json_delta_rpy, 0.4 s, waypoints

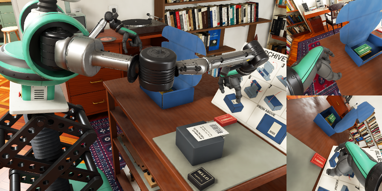R 638 -334 862, 21 0 -98, 3 100 0, 47, tips 15 4 124, 15 88 125, 6 44 74, -9 40 66, -21 39 59. L 502 273 891, -8 -46 -88, -99 15 1, 44, tips 15 -6 124, 15 -87 126, 6 -43 74, -10 -40 66, -21 -39 60. Base. Camera -4 -962 1298, 37 81 -46, 91 -42 -2

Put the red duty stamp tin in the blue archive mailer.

{"right": {"position": {"x": -4.5, "y": 0.9, "z": -110.1}, "rotation": {"roll": -0.2, "pitch": 0.2, "yaw": 0.6}, "thumb": {"thumb_x": 0.0, "thumb_y": 0.2, "thumb_z": 0.0}, "index": {"index_x": 0.0, "index_y": -0.2, "index_z": 0.0}, "middle": {"middle_x": 0.0, "middle_y": 0.0, "middle_z": -0.7}, "ring": {"ring_x": -0.1, "ring_y": -0.1, "ring_z": -0.5}, "little": {"little_x": 0.6, "little_y": -0.4, "little_z": 0.0}}, "left": {"grip": 0.45, "thumb": {"thumb_x": -0.7, "thumb_y": -0.7, "thumb_z": 0.0}, "index": {"index_x": -0.1, "index_y": -0.6, "index_z": -0.4}, "middle": {"middle_x": 0.0, "middle_y": -0.1, "middle_z": 0.0}, "ring": {"ring_x": 0.0, "ring_y": 0.0, "ring_z": -0.9}, "little": {"little_x": 0.2, "little_y": 0.0, "little_z": 0.1}}}
